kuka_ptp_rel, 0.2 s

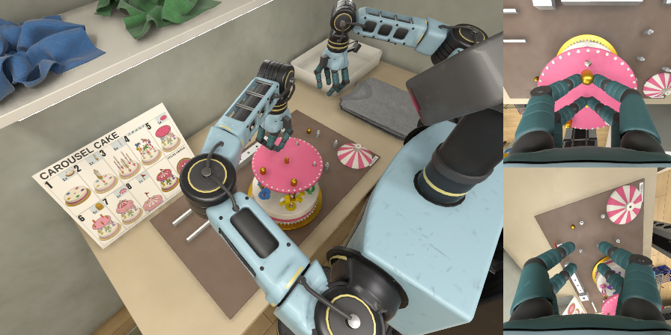R joints 123 78 -111 106 -81 100 48, 426 -390 1118, 0 0 -100, -93 36 0, 31, tips 18 -24 131, 19 24 131, -19 24 131, -19 -24 131. L joints 98 -1 -87 78 -82 94 -16, 425 -91 1094, 0 0 -100, -10 -99 0, 12, tips 19 14 131, 19 -14 131, -19 -7 128, -19 6 128. Torso joints 759. Base. Camera 108 334 1664, 43 -44 -79, -76 -65 -6

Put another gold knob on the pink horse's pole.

R: PTP_REL {A1 -0.01, A2 0.06, A3 -0.01, A4 -0.05, A5 -0.02, A6 -0.01, A7 -0.10}
R: GRIP(32.0)
L: PTP_REL {A1 -0.06, A2 -0.04, A3 -0.08, A4 0.00, A5 -0.05, A6 -0.07, A7 0.02}
L: GRIP(0.0)
L: SET_thumb({thumb_x 0.0, thumb_y 4.9, thumb_z 2.1})
L: SET_index({index_x 0.0, index_y -7.5, index_z 3.8})
L: SET_middle({middle_x 0.0, middle_y -7.1, middle_z 2.7})
L: SET_ring({ring_x 0.0, ring_y 6.6, ring_z 2.6})
